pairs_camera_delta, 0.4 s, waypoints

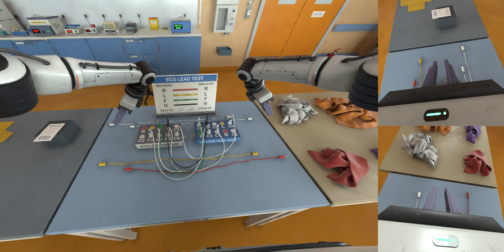R 377 -74 604, 64 49 59, 9 71 -70, 24. L -316 -29 558, -64 58 51, -9 -71 70, 24. Base. Head -4 46. Camera 537, 0 -70 -71

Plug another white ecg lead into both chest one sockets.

R: position x=+0 y=+0 z=+4 rotation rx=-0.2 ry=+0.0 rz=+0.0 | L: position x=+0 y=+0 z=+4 rotation rx=-0.2 ry=+0.0 rz=-0.1 | base forward=+82 left=+0 turn_left=+0.5
